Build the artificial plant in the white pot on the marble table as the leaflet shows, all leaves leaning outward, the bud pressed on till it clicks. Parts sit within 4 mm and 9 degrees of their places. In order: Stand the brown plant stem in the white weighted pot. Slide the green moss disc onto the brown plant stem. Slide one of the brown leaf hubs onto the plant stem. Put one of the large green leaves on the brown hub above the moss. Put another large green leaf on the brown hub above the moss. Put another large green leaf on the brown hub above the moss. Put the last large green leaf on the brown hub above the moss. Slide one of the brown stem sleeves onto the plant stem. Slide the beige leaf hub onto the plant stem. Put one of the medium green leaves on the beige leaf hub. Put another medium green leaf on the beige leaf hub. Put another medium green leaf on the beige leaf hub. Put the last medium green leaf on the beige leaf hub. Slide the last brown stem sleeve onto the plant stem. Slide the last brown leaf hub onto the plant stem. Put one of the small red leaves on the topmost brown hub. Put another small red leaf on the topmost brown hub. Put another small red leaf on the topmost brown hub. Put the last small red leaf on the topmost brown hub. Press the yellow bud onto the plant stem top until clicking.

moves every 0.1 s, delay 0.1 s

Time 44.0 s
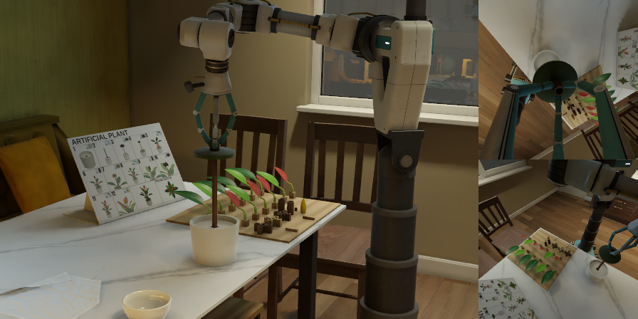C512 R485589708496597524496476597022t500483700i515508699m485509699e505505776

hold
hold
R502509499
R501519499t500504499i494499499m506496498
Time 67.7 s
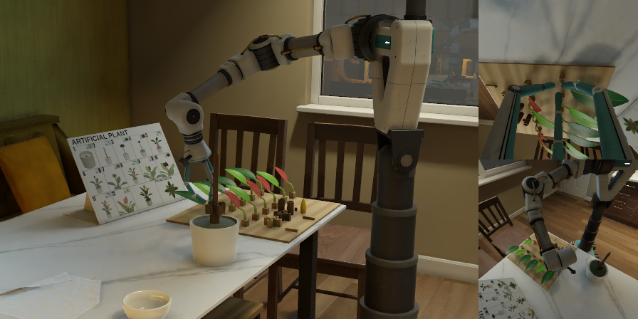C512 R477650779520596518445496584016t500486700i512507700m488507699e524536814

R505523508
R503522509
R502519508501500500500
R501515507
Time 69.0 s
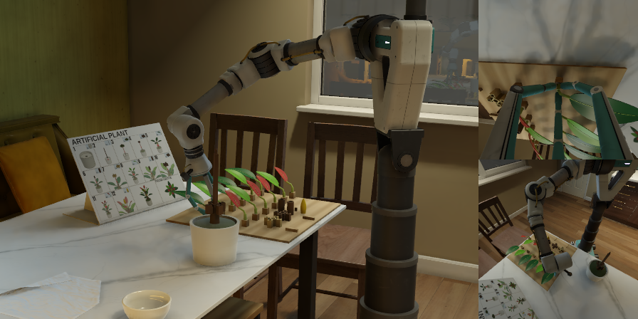C512 R478661784521596519445496583008t500490700i509505700m491506699e524541812

Rt500502500i499499500m500499500
Rt500504498i494496497m505497498
Rt500508496i488493494m510494495
Rt500510496i486492494m513493495
R501497499i488493495
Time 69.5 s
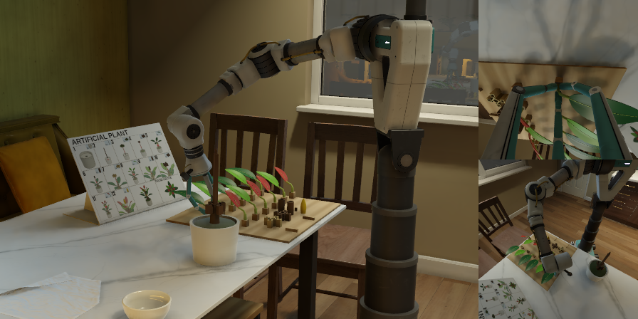C512 R478661784521596519445496583005t500492699i508505700m492505699e524541812

R502495499i488492495
R501491499
R502488499t500507497i490493495m509495496
R501485499t500506498i492494496m507496497
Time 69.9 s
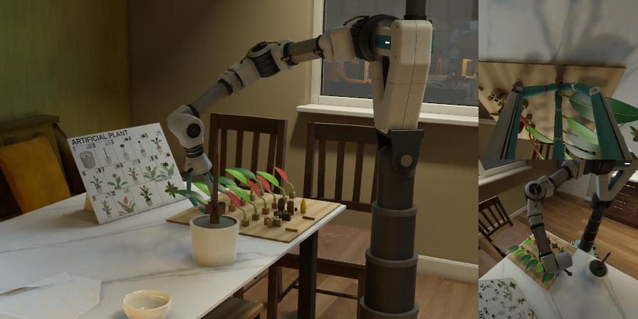C512 R478660784521596519445496583004t500492699i507505699m493505699e524541812

R502483499
R501482499
R501484499
R501488499
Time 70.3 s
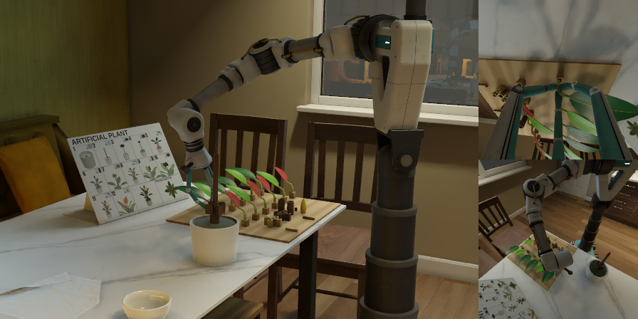C512 R478654784521596519445496583004t500492699i508504699m493505699e525538814

R501493499
hold
hold
hold
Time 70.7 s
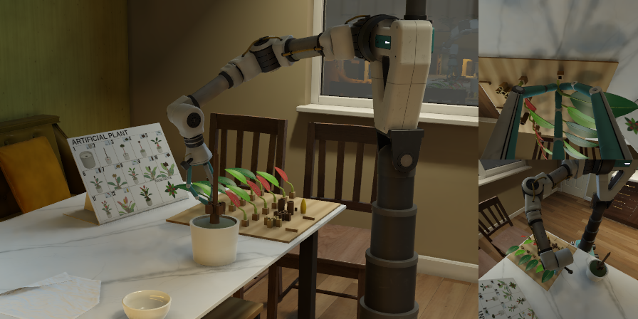C512 R478652784521596519445496583004t500492699i508504699m493505699e525537815

R501491494500501500500i490493496m508495496
R500482488500502501500t500507498i489493496m509495496
R499472475500505501500
R498467464500509502500t500508497e490486492
R497464452500511501500e486487486
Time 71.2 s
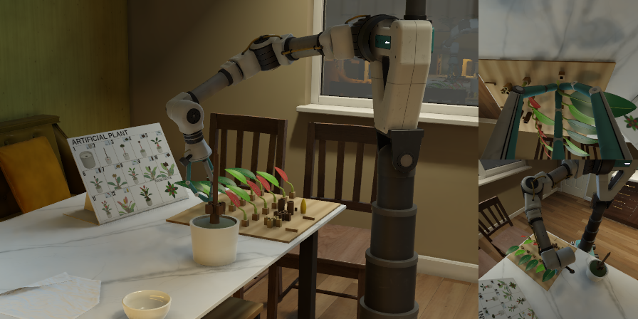C512 R478646779521596518448495585004t500492699i508504700m493504699e524534814

R497462444500512501500i488493495
R497462440500513501500
R497463438500513501500
R497465437501513501500
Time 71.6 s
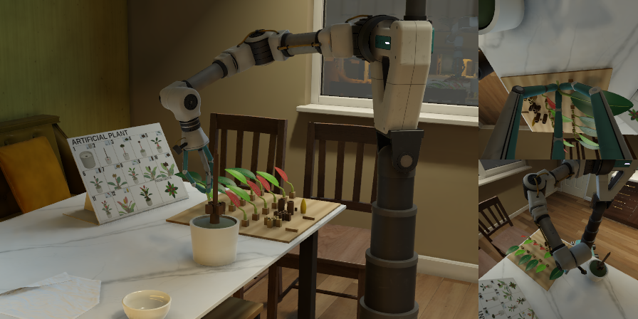C512 R476634760522596515461495592004t500493699i508505700m493505699e518530807

R498467436501512501500
R498468435500512501500
R499469435500513501500
R500472436500513501500e482492464
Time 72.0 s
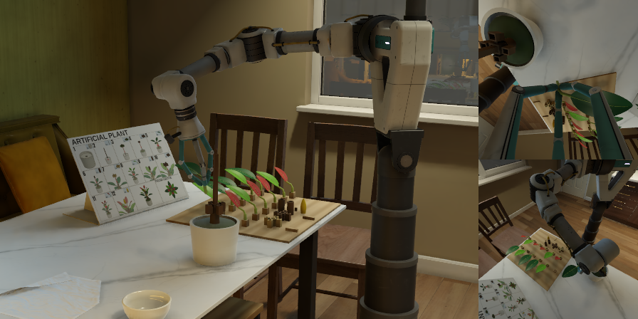C512 R476625741523596513473494596004t500493699i508505700m493505699e512528798

R501475438500513501500e483493463
R502480445500511501500e485494465
R504486454500510501500
R508497469500507501500
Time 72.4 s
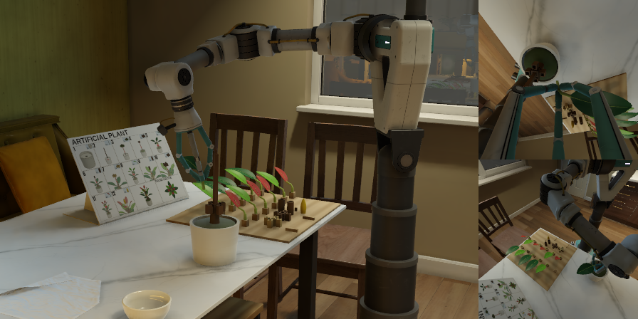C512 R475616720524597510487493599004t500493699i508505700m493505699e506526785

R511506483t500506498i488492494
R514514496
R514517503
R511514504
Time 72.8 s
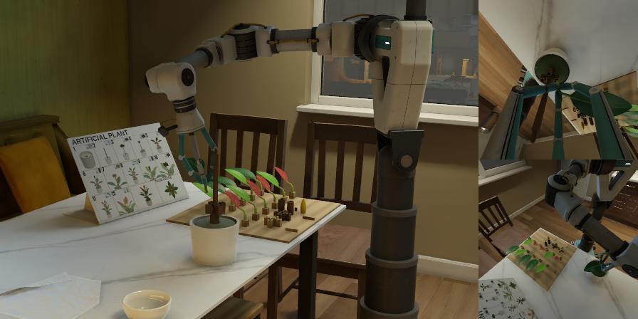C512 R478617712523597508494493600004t500492699i507504699m493505699e505526781

R507508502
hold
hold
hold
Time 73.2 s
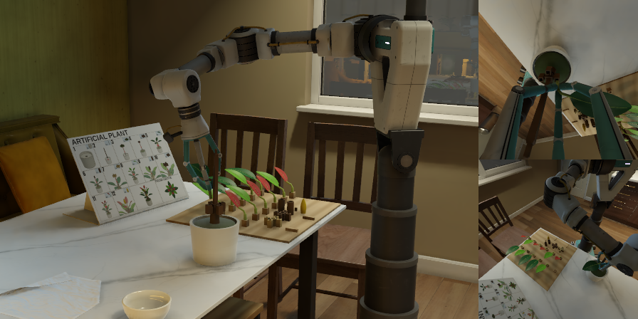C512 R481621713523597508493493600004t500492699i507504699m493505699e506528783

hold
R503501498502499502500
R505502496503497504500
R505504496503497505500
R504505496502498504500
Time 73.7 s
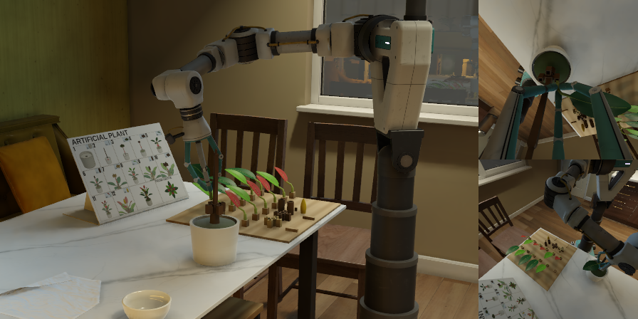C512 R481622713520597511491491599004t500492699i507504699m493505699e505528782

R502506498
R502506499
R502506499
R502506499
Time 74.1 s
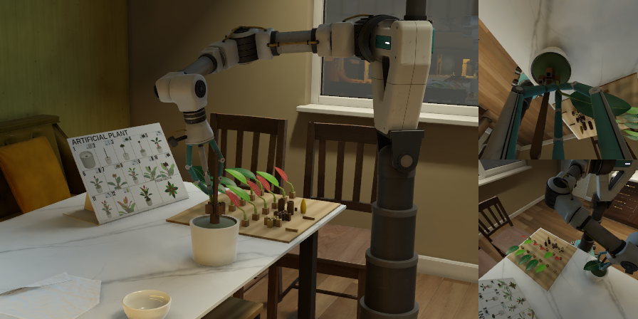C512 R482624713518598512491490599004t500492699i507504699m493505699e505528781

R502506499
R502506499
R502505499
R503505498
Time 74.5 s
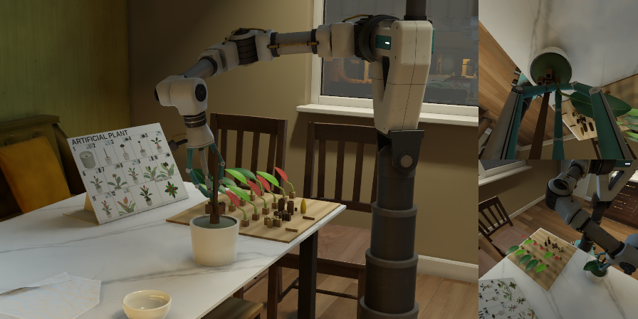C512 R482627713518598512491490599004t500492699i507504699m493504699e505530781

R502504498
hold
hold
hold
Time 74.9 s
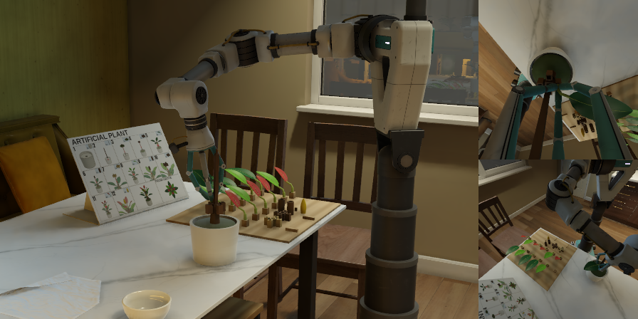C512 R482628712518598512491490599004t500492699i507504699m493504699e505530781

R502500499t500504499i493495497m505498498
Rt500501500i499500500m501500500
Rt500499500i501500500m499500500
Rt500498500i501500500m499500500
Rt500497500i502500500m498501500
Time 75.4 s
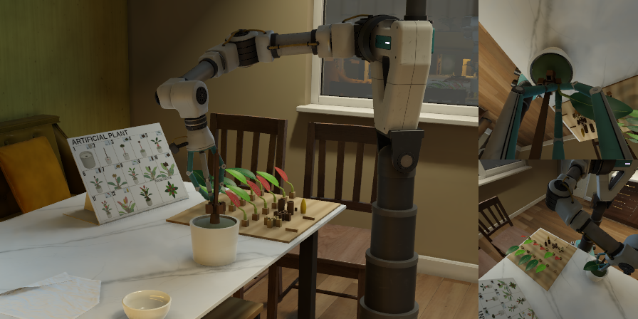C512 R482628712518598512491490599007t500491699i509506700m491505699e505531781

Rt500497500i502501500m498501500
hold
hold
R500496500
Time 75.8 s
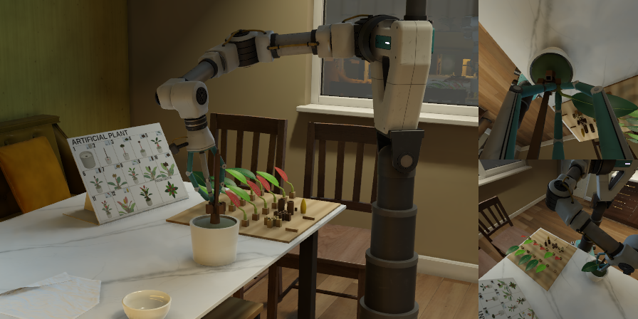C512 R482628712518598512491490599011t500489699i511506700m490506699e505531781

R499492500
R498488500
R499485498t500499500i501500500
R498482496m499500500
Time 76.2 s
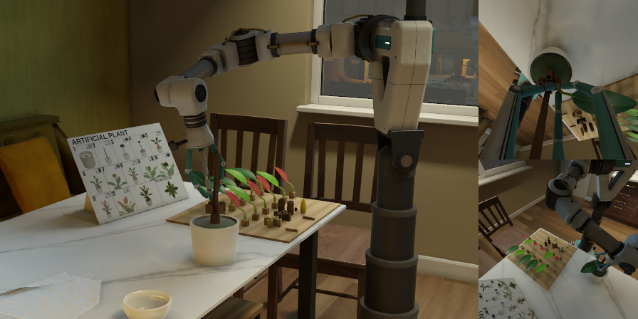C512 R482625712518598512491490599012t500488699i511506700m490506699e505529781

R497478494t500498501
R496479494
R497485495
hold
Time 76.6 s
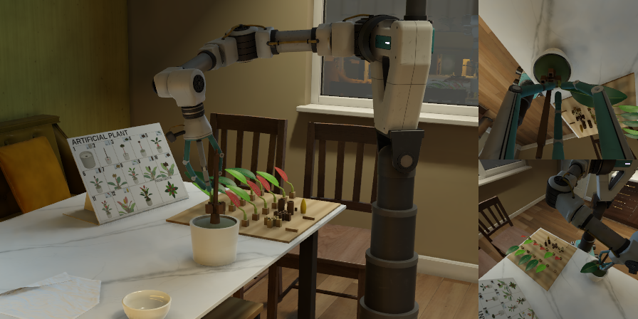C512 R480619711518598512491490599014t500486700i512506700m489506699e505526780

hold
hold
R498485496i501501500m499501501
R495471494501502500500
R494459495501505501500m499501500
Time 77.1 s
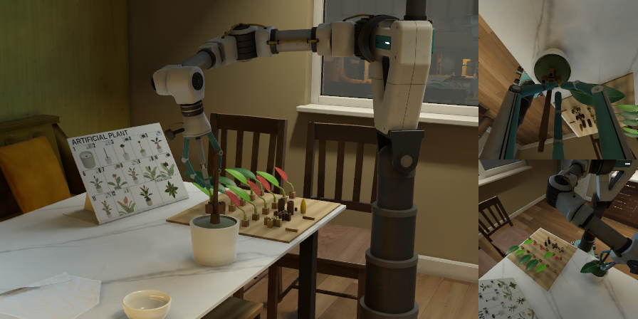C512 R480617710518598512491490599015t500486700i512507700m488507700e504525779

R495456499501509502500
R497454506501514503500
R498454512501518503500e507475518
R500455518500522504500
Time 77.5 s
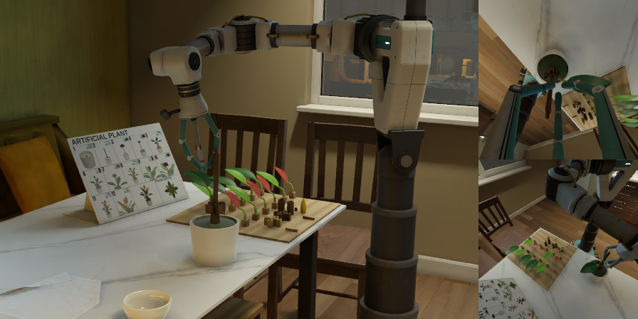C512 R477602711517598511503489599016t500486700i513507700m488507699e505517782

R502456522500523504500
R504457526500524503500
R505459529501524503500
R506463532501524503500
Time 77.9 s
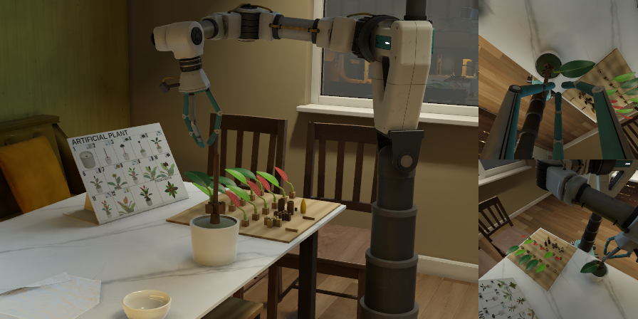C512 R477587718515599506530490595016t500486700i513507700m488507699e510510793

R507466535500523503500
R508470539500523502500
R509474542500524502500
R510479544500524502500
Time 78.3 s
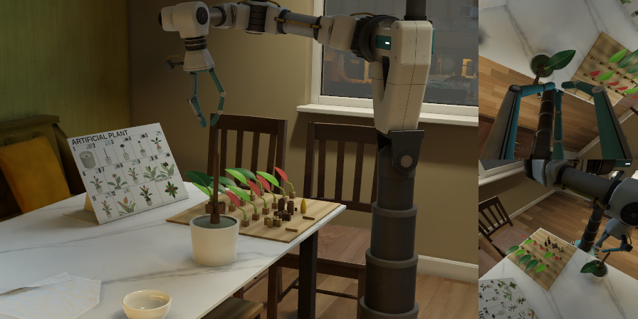C512 R479576730513599502555491583016t500486700i513507700m488507699e518506806

R512485545500524502500
R512492546500524501500e535502540
R512498547500524501500e537505539
R512505547499524501500e539509538
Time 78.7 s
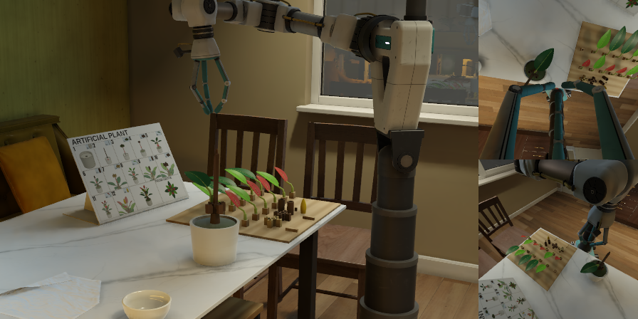C512 R482572746511599498577493564016t500486700i513507700m488507699e530506820

R512510547499524501500e540513536
R513516546499524500500e540515533
R513521545499523500500e540517530
R512525543499523500500e541517528
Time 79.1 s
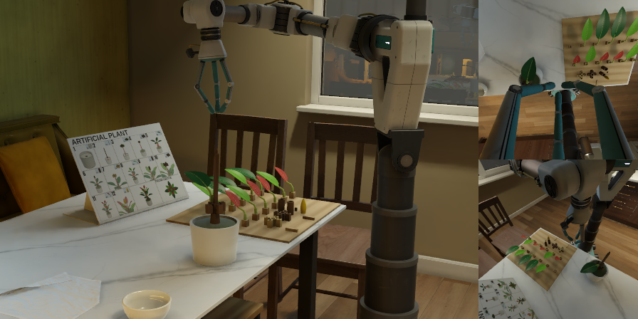C512 R486576762509599494592495539016t500486700i513507700m488507699e543511831

R512528541499523500500
R511531540499524500500
R511533538499524500500
R511535537498524499500
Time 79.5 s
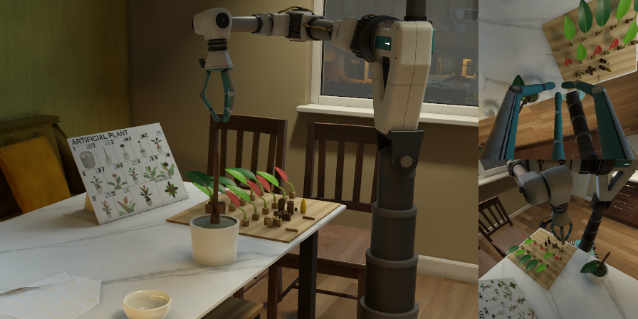C512 R489586777506599490599495513016t500486700i513507700m488507699e556516839

R511537536498524499500
R511538535498524499500
R510539534498524499500
R510540533498524499500
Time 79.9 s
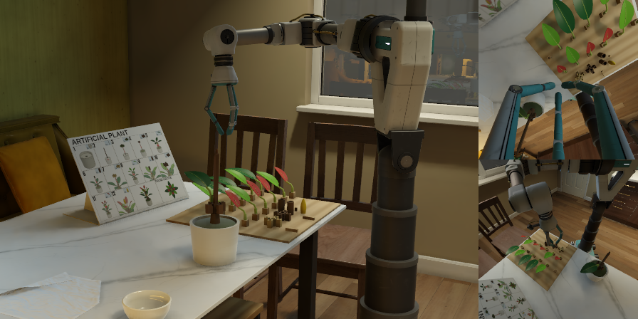C512 R492597787505599486599494488016t500486700i513507700m488507699e565520843

R510541532498523498500
R510542531497523498500
R510542531497523498500
R509542530497524498500
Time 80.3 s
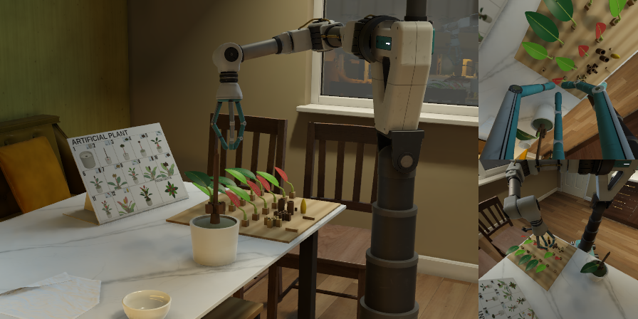C512 R495614800502598482590490458016t500486700i513507700m488507699e575524846

R509542529497524498500
R509543528497524497500
R508542527497523497500
R508539526497521497500
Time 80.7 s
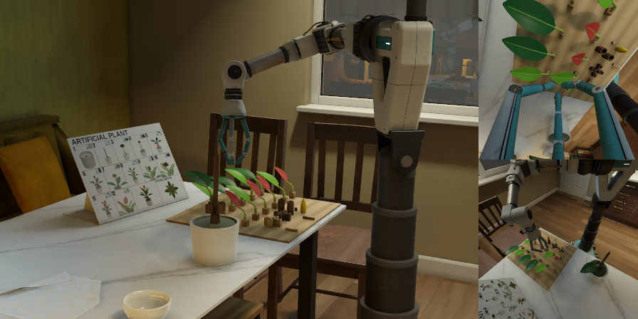C512 R497629810500597477575485435016t500486700i513507700m488507699e578525846

R507535523498519498500
R506529519498515498500
R506524515499511498500
R505520512499508499500
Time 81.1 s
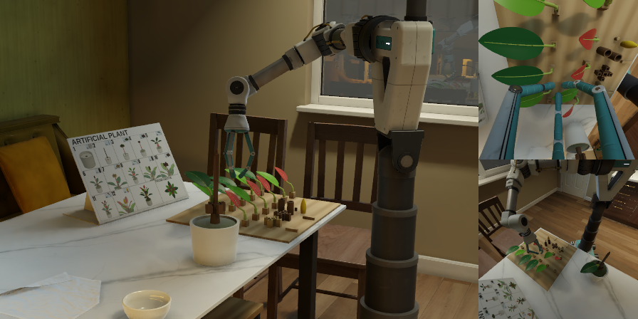C512 R499641818498597474559480421016t500486700i513507700m488507699e578526846

R504518510499505500500
R504517510500504500500
R504516510500503500500
R503511507
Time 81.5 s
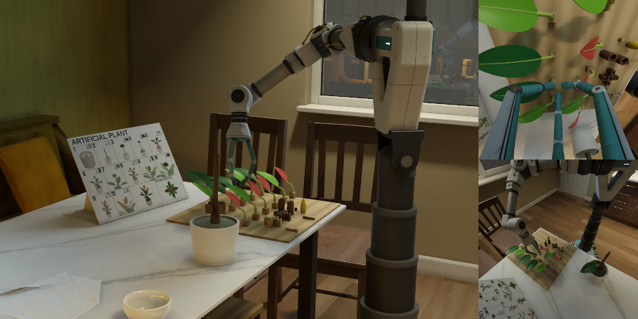C512 R500648822498596474553479418016t500486700i513507700m488507699e576527846

hold
hold
hold
hold
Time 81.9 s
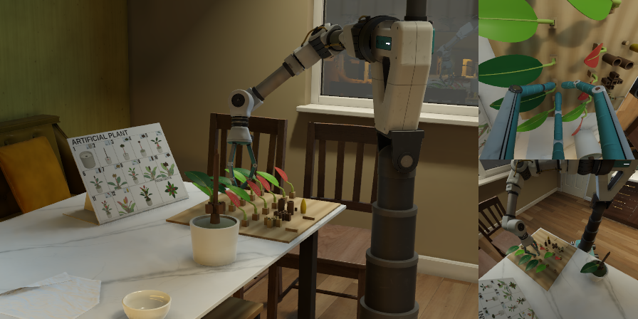C512 R500650823497596474552479417016t500486700i513507700m488507699e576527846

hold
hold
R501498498
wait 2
R499503494
R497509490500501499500
R495515487
R494517486499501499500
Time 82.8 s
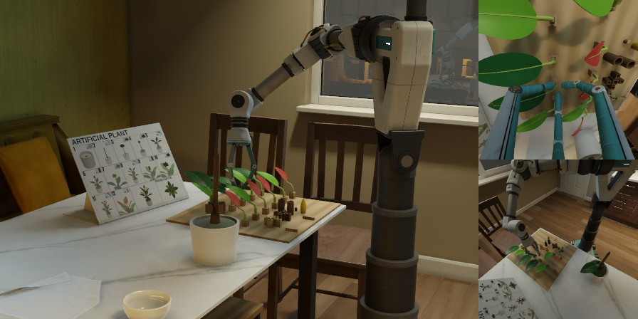C512 R500652821498596474552479417016t500486700i513507700m488507699e573528845

R493516489
R494514492
R494511494
R496509496
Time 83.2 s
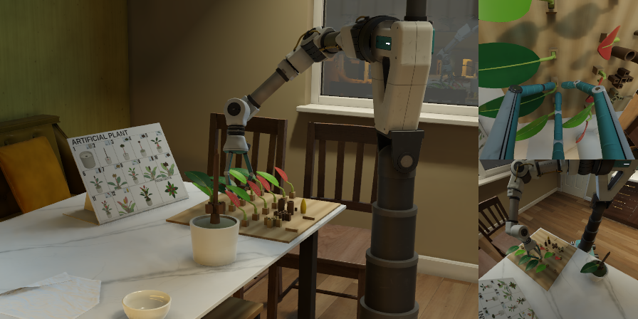C512 R497658818498596473551477417016t500486700i513507700m488507699e567531843

R498506497
hold
R500500499
hold
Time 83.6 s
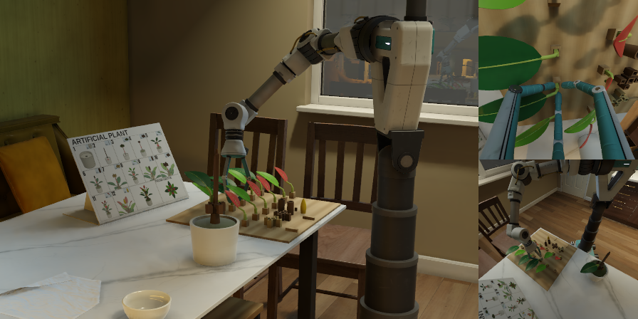C512 R496661818498596473551477417016t500486700i513507700m488507699e566532843

Rt500504500i497498500m502499500
Rt500506500i495497500m504498500
Rt500506500
Rt500506499i495497499m504498500
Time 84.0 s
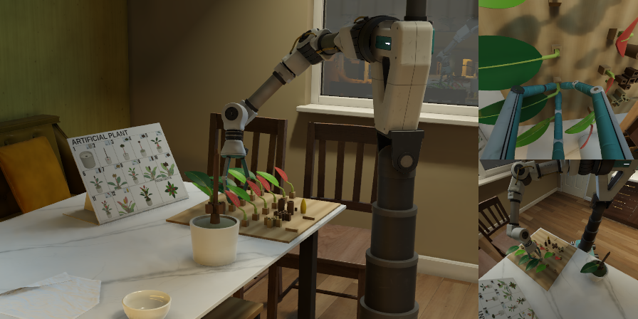C512 R496661818498596473551478417008t500490700i509505700m491506699e566532842

Rt500501499i499499499m504497500
Rm504497500
Rt500505498i494497498m503498498
Rt500510497i489494496m507496496
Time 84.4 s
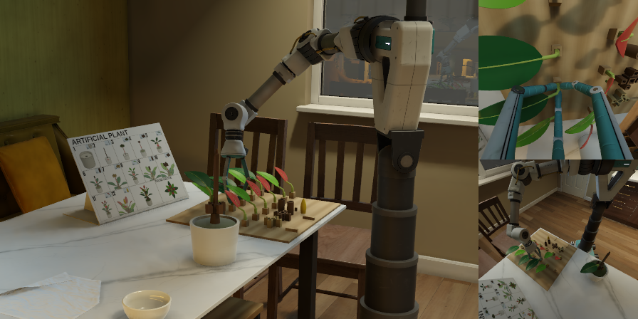C512 R496661818498596473551478417007t500490700i509505700m493504700e566532842

hold
R501496499i491493496
R502493499
R502489499
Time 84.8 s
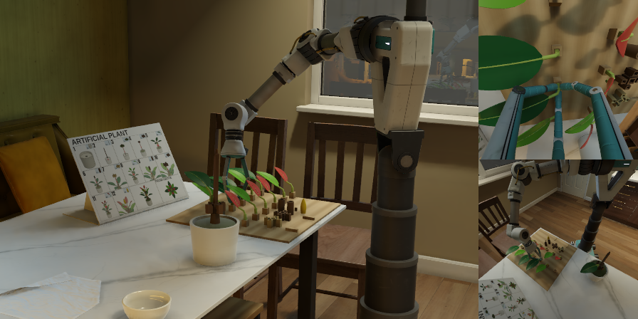C512 R496660818498596473551478417004t500492699i508505700m493504699e566532843

R502485499
R501483499
R501482499
R501483499
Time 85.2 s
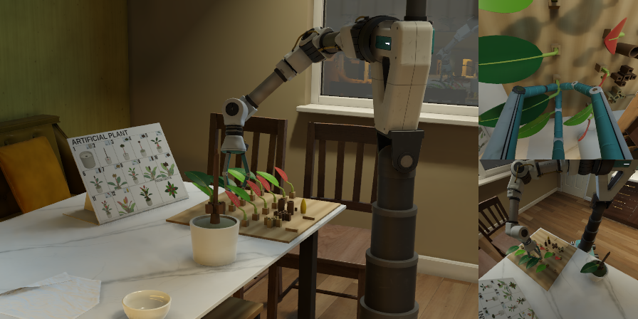C512 R496656818498596473551478417004t500492699i508505700m493505699e568530843

R501485499
hold
R501495498
hold
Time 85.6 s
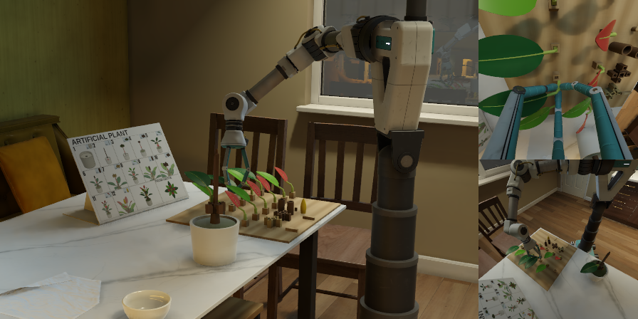C512 R496652818498596473551478417004t500492699i508505699m493504699e570529844

Ri492492497
hold
hold
R500491500t500509497i490491495m508496497
R499483501m509496497
